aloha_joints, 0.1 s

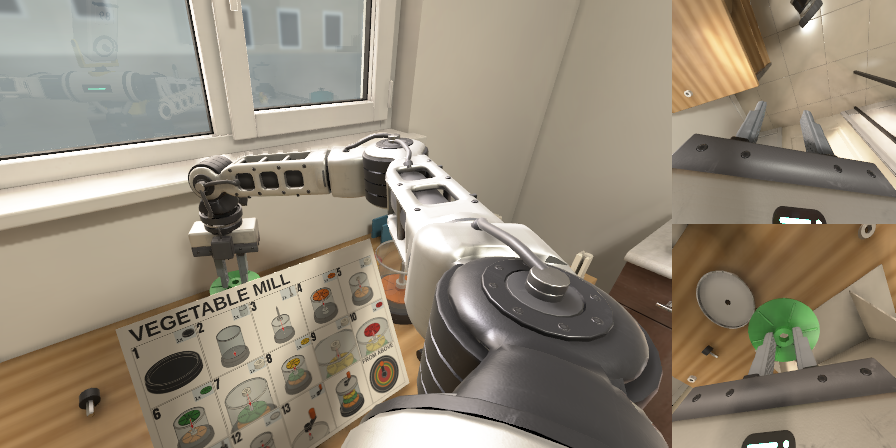R joints 90 63 -97 81 -89 84 72, 479 -409 986, 0 0 -100, -81 -59 0, 25. L joints 94 63 -69 121 104 -109 91, 351 250 1138, 0 0 -100, -50 87 0, 49. Torso joints 476. Base. Head -62 29. Camera 83 -80 1375, 41 -77 -49, -88 -47 0
[1.639, 1.091, -1.213, 2.110, 1.821, -1.909, 1.593, 0.44, 1.574, 1.103, -1.691, 1.419, -1.547, 1.459, 1.252, 0.23, 0.476, 0.000, 0.000, 0.000, -1.083, 0.510]

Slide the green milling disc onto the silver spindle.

[1.639, 1.091, -1.213, 2.110, 1.821, -1.909, 1.593, 0.44, 1.566, 1.203, -1.680, 1.395, -1.553, 1.461, 1.255, 0.01, 0.476, 0.000, 0.000, 0.000, -1.083, 0.510]
